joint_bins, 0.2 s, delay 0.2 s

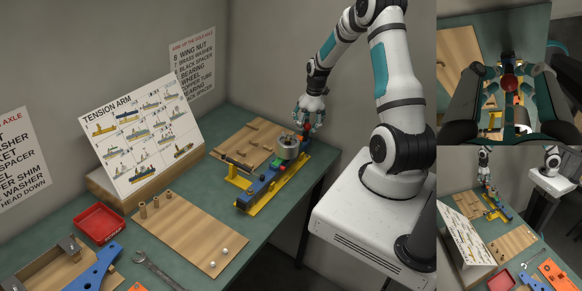R joints 44 39 104 0 37 -163, 443 -363 134, 0 0 -100, -49 87 0, 44, tips 0 -30 147, 29 -10 146, 18 25 146, -17 24 146, -28 -9 146. Torso joints 834. Base. Camera -17 802 953, 49 -62 -61, -78 -63 2

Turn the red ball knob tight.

128 128 128 128 128 128 52 128 130 128 122 130 128 125 123 128 131 123 128 130 130 128 128 128 128 128
